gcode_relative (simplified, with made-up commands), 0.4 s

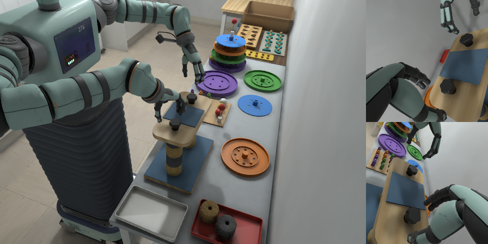R 469 -122 303, 3 5 -100, 60 80 5, 54, tips 13 6 105, 18 73 106, 3 72 106. L 473 83 313, 6 -7 -100, -84 54 -9, 53, tips 13 -6 104, 18 -71 106, 3 -72 105. Base. Camera 672 -655 787, -21 71 -67, 95 32 4

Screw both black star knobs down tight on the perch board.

T1 G91 G1 X9.5 Y13.9 Z-36.4 A-2.2 B1.5 C0.1 S30.4
T1 M100 (thumb) 0.1 11.6 -0.4
T1 M100 (index) -0.1 -14.6 0.0
T1 M100 (middle) 0.0 -12.0 0.1
T2 G91 G1 X15.9 Y-31.1 Z-32.9 A3.4 B3.0 C12.7 S39.5
T2 M100 (thumb) 0.0 -4.3 0.2
T2 M100 (index) 0.0 4.7 0.1
T2 M100 (middle) 0.0 5.1 0.0
